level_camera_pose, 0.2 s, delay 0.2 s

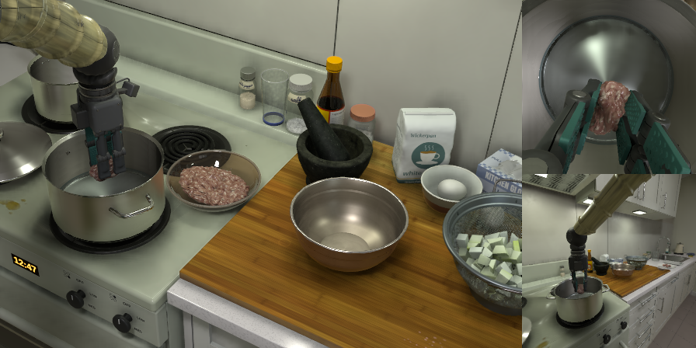R -269 840 1152, 0 100 0, 53 0 -85, 29. Camera 964, 1 60 80, 100 -2 0
R433710538500600500553500415029

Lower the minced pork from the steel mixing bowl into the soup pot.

R432725538500600500553500415028
